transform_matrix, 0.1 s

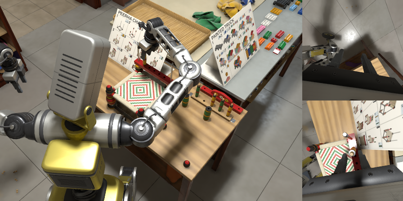R 562 -193 981, 15 21 -97, 80 -60 -1, 34. L 349 380 942, 0 0 -100, 100 6 0, 54. Base. Camera -456 -288 1899, 62 4 -78, 7 -100 0
right matrix: 0.585 0.797 0.152 0.562 0.768 -0.604 0.213 -0.193 0.262 -0.008 -0.965 0.981; gripper: 0.034
left matrix: -0.056 0.998 0.004 0.349 0.998 0.056 -0.004 0.380 -0.005 0.004 -1.000 0.942; gripper: 0.054
base: 0.000 0.000 0.000

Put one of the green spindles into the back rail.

right matrix: 0.585 0.797 0.151 0.532 0.767 -0.605 0.214 -0.223 0.261 -0.009 -0.965 1.003
left matrix: -0.056 0.998 0.005 0.349 0.998 0.056 -0.004 0.380 -0.004 0.004 -1.000 0.942
